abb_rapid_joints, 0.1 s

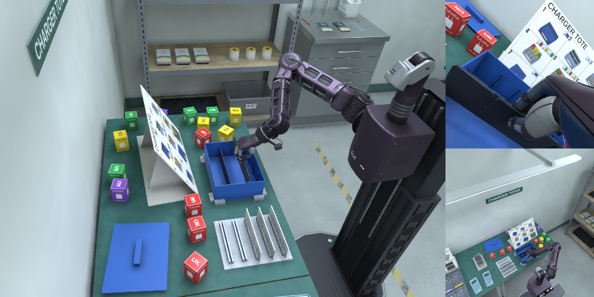R joints 112 55 -131 131 32 -63 100, 479 -186 105, 16 -2 -99, 99 -6 16, 0, tips 14 33 104, 21 42 105, 7 43 104, -8 36 47, -18 35 42. Torso joints 615. Base. Camera 796 756 998, -19 -74 -65, -98 20 6
MoveAbsJ [111.6,55.5,-131.2,131.0,32.2,-63.3,99.6], vmax, fine, tool0;
g_MoveTo 0.0;
Set_thumb [13.9,33.1,103.7];
Set_index [20.8,42.0,105.3];
Set_middle [7.4,43.4,104.5];
Set_ring [-8.2,36.0,47.0];
Set_little [-18.5,35.0,42.4];
Set_torso [615.5];
Set_base [0.0,0.0,0.0];

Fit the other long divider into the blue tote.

MoveAbsJ [107.5,55.8,-129.5,130.2,29.5,-63.6,99.9], vmax, fine, tool0;
Set_thumb [21.2,60.2,88.7];
Set_index [14.4,25.1,96.3];
Set_middle [3.5,31.4,96.8];
Set_ring [-8.2,36.2,47.0];
Set_little [-18.2,35.0,42.4];
Set_base [-0.1,0.1,0.0];
